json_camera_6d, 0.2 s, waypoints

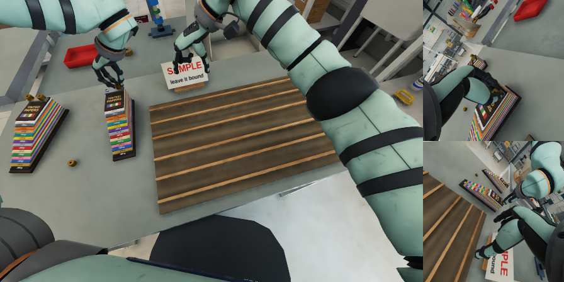R -56 -199 424, 3 48 87, -100 3 2, 50, tips 13 -3 104, 12 82 105, 5 36 62. L -304 -187 493, 3 49 87, 100 -3 -2, 6, tips 13 -31 104, 20 -47 104, 5 -53 105. Base. Head 9 49. Camera 424, -3 -49 -87
{"right": {"position": [-0.056, -0.199, 0.424], "rotation": [0.015, 0.874, -0.485, -0.999, 0.028, 0.020], "gripper": 0.050, "thumb": [0.013, -0.003, 0.104], "index": [0.012, 0.082, 0.105], "middle": [0.005, 0.036, 0.062]}, "left": {"position": [-0.304, -0.187, 0.493], "rotation": [-0.011, -0.871, 0.492, 0.999, -0.026, -0.023], "gripper": 0.006, "thumb": [0.013, -0.031, 0.104], "index": [0.020, -0.047, 0.104], "middle": [0.005, -0.053, 0.105]}, "base": [0.000, 0.000, 0.000], "head": [0.151, 0.849]}

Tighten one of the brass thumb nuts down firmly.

{"right": {"position": [-0.056, -0.199, 0.424], "rotation": [0.015, 0.874, -0.485, -0.999, 0.029, 0.020], "gripper": 0.050, "thumb": [0.012, -0.003, 0.104], "index": [0.012, 0.081, 0.105], "middle": [0.005, 0.037, 0.062]}, "left": {"position": [-0.306, -0.187, 0.493], "rotation": [0.411, -0.800, 0.437, 0.911, 0.344, -0.226], "gripper": 0.000, "thumb": [0.010, -0.038, 0.101], "index": [0.019, -0.048, 0.104], "middle": [0.005, -0.046, 0.102]}, "base": [0.000, 0.000, 0.000], "head": [0.151, 0.849]}
